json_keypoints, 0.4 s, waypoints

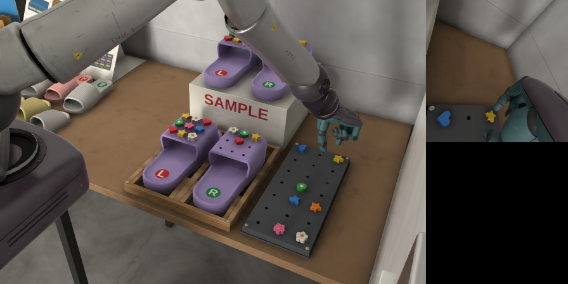R 615 -384 52, 3 -1 -100, 86 -52 3, 18, tips 15 24 125, 15 69 126, 6 44 74, -10 41 66, -21 39 60. Base. Camera -232 -516 656, 71 37 -59, 46 -89 0
{"arm": {"points": [612.5, -382.9, 172.0, 599.4, -374.2, 51.5, 631.6, -393.6, 52.5], "thumb": [15.0, 24.0, 124.7], "index": [14.9, 69.5, 125.8], "middle": [6.4, 43.7, 74.1], "ring": [-9.6, 40.6, 66.1], "little": [-20.9, 39.3, 59.8]}, "base": [0.0, 0.0, 0.000]}

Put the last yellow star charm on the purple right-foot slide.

{"arm": {"points": [625.5, -401.5, 147.9, 613.7, -392.8, 27.4, 643.1, -415.7, 28.6], "thumb": [14.8, 24.1, 124.7], "index": [14.7, 69.1, 125.7], "middle": [6.3, 43.9, 74.3], "ring": [-9.7, 40.6, 65.4], "little": [-20.7, 39.3, 59.9]}, "base": [0.1, 0.2, 0.000]}
